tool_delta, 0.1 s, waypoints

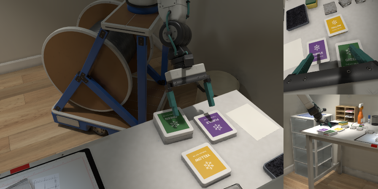R 153 535 579, 24 73 -64, -94 0 -35, 110. Camera 607, 0 64 77, 100 0 0

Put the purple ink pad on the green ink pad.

R498459512497497503500
